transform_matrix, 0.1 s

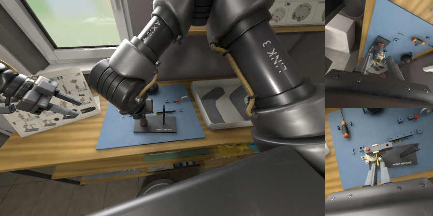R 446 -17 1012, 47 -10 -88, -21 -98 -1, 10. L 459 213 1097, 1 -56 -83, 100 0 1, 46. Base. Head -16 50. Camera 123 -21 1399, 62 -18 -76, -28 -96 0
right matrix: 0.858 -0.214 0.467 0.446 -0.191 -0.977 -0.098 -0.017 0.478 -0.005 -0.879 1.012; gripper: 0.010
left matrix: 0.002 1.000 0.007 0.459 0.827 0.002 -0.562 0.213 -0.562 0.007 -0.827 1.097; gripper: 0.046
base: 0.000 0.000 0.000
head: -0.280 0.865

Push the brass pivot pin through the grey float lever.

right matrix: 0.857 -0.212 0.470 0.444 -0.189 -0.977 -0.095 -0.015 0.480 -0.007 -0.877 1.012; gripper: 0.007
left matrix: 0.102 0.994 0.029 0.460 0.811 -0.067 -0.581 0.208 -0.576 0.083 -0.813 1.092; gripper: 0.086
